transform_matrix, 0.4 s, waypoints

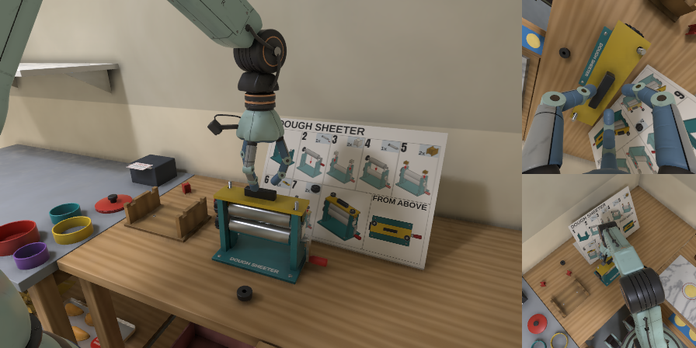R 403 -184 188, -2 0 -100, 100 -1 -2, 43, tips 0 -30 147, 26 15 146, -25 14 147. Base. Camera -133 -422 448, 84 37 -39, 40 -92 -2
matrix: 0.006 1.000 -0.022 0.403 1.000 -0.006 0.003 -0.184 0.002 -0.022 -1.000 0.188; gripper: 0.043; thumb: 0.000 -0.030 0.147; index: 0.026 0.015 0.146; middle: -0.025 0.014 0.147
base: 0.000 0.000 0.000

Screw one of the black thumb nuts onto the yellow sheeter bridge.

matrix: -0.221 0.975 -0.019 0.445 0.975 0.221 -0.002 -0.132 0.002 -0.019 -1.000 0.198; gripper: 0.042; thumb: 0.000 -0.029 0.147
